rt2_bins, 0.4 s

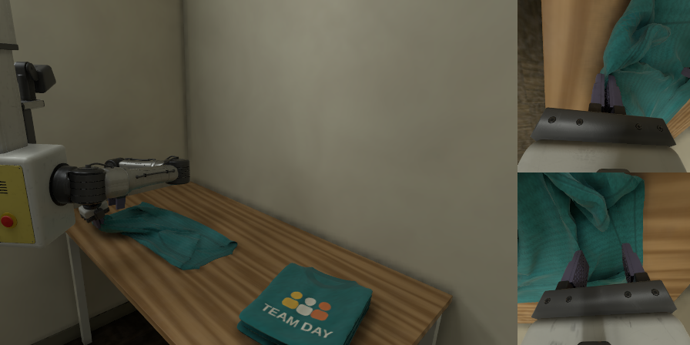R 472 -104 78, -7 5 -100, 60 80 0, 55. L 326 -92 52, 31 3 -95, 78 -58 24, 4. Base. Camera -953 -799 690, 96 4 -29, 5 -100 3

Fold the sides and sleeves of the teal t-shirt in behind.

0 120 134 124 128 128 128 107 128 128 128 128 128 128 242 128 128 128
